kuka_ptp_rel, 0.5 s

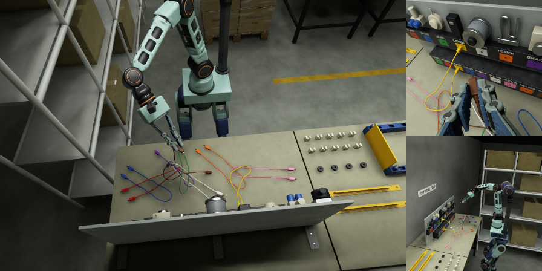R joints 67 9 34 102 47 62 -91, 537 -127 384, 60 45 -67, 60 -80 0, 13. Torso joints 376. Base. Camera 993 -42 1164, -53 2 -85, 9 100 -3

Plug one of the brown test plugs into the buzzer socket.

PTP_REL {A1 0.11, A2 -11.89, A3 -3.27, A4 -8.09, A5 -2.32, A6 -3.91, A7 29.46}
GRIP(0.0)
